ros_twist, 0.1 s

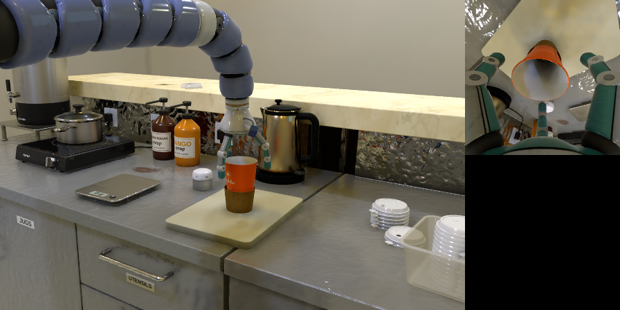R 991 -252 146, 12 2 -99, -44 90 -3, 130, tips 0 -73 147, 63 37 147, -63 36 147. Camera 28 -849 463, 81 52 -25, 54 -84 1

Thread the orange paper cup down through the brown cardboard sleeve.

twist: {linear: {x: -0.009, y: 0.003, z: 0.152}, angular: {x: 0.00, y: 0.00, z: 0.00}}
gripper: {position: 0.130}
thumb: {thumb_x: 0.000, thumb_y: 0.000, thumb_z: 0.000}
index: {index_x: 0.000, index_y: 0.000, index_z: 0.000}
middle: {middle_x: 0.000, middle_y: 0.000, middle_z: 0.000}
